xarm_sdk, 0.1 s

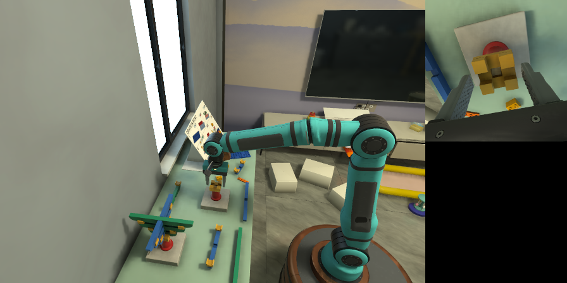R 700 0 863, 0 0 -100, 99 12 0, 66. Camera 467 758 1639, 25 -79 -56, -95 -30 -2
arm.set_servo_cartesian([699.9, -0.5, 863.2, -179.8, -0.1, 96.7])
arm.set_gripper_position(513)

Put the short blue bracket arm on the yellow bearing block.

arm.set_servo_cartesian([696.1, -15.5, 897.2, -179.8, -0.1, 96.0])
